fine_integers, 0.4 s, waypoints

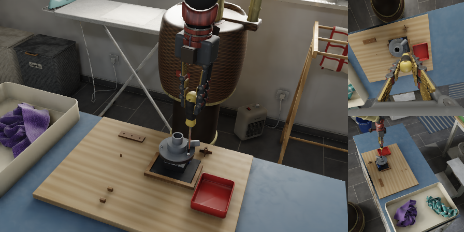R 625 210 292, 0 1 -100, 8 100 1, 31. Camera 1292 459 759, -74 -33 -59, -44 90 4
62535,20964,29212,1273,31376,113,3088

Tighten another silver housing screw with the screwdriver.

62325,21335,29235,-13474,28375,116,0
